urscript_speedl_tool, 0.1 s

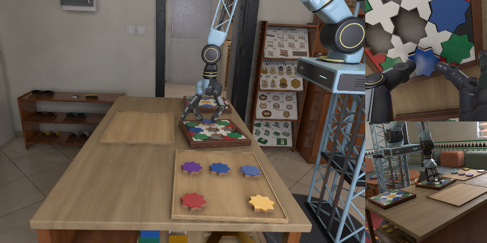R 126 408 1186, 1 100 0, -98 0 20, 34, tips 0 -32 175, 30 103 173, 0 26 177, -30 102 173. Base. Camera 466, 1 34 94, 100 -4 0

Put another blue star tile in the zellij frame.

speedl(in_tool([0.000, -0.004, 0.030, 0.00, 0.00, 0.00]), a=5)
rq_move(222)
set_thumb([0.000, 0.000, 0.000])
set_index([0.000, 0.000, 0.000])
set_middle([0.000, 0.000, 0.000])
set_ring([0.000, 0.000, 0.000])
set_base([0.000, 0.000, 0.00])
